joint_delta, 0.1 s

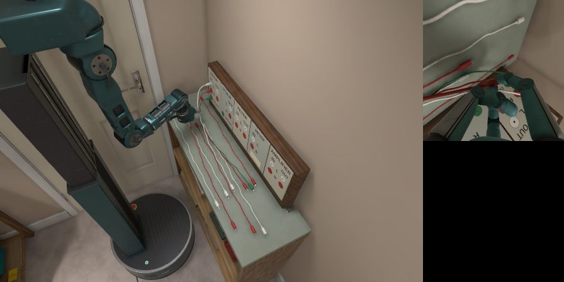R joints -23 -4 105 4 -93 -24, 421 204 941, 50 56 -65, 44 48 76, 21, tips 0 29 105, 12 7 152, -11 6 151. Torso joints 836. Base. Camera 151 -727 1864, 23 59 -77, 92 -39 -2

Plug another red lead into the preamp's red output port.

R457520508472480680485t500500500i483490490m516490489 B500500500
